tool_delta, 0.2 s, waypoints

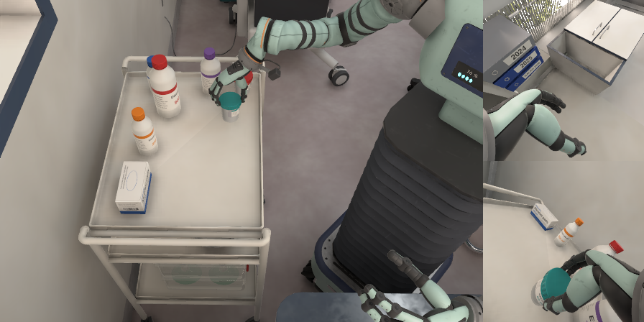R -30 811 765, -2 100 -7, -99 -3 -16, 50, tips 13 6 105, 17 69 105, 3 70 105. L 181 521 190, -71 -15 68, 63 30 72, 64, tips 13 -1 105, 18 -78 105, 3 -78 105. Camera 1711, 0 82 58, 100 0 0

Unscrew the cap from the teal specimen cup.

R558518496497507501486t502533493i499477495m501488498 L469523517510493503501t500500500i500500500m500499500
